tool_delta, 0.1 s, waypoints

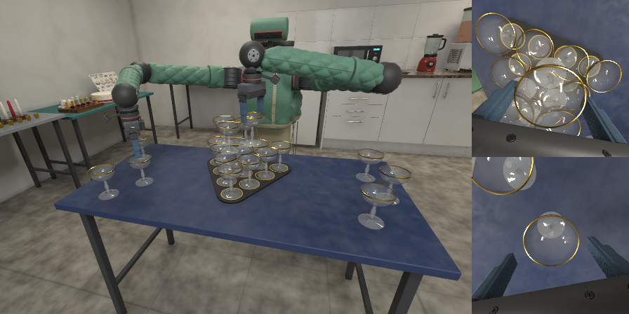R -397 351 858, 0 100 0, -40 1 91, 102. L 54 232 862, 0 100 0, -62 0 -78, 91. Base. Camera 1220, -1 42 91, 100 3 0

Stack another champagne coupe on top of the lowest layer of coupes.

R499501519 L501499520500500499496 B500500500
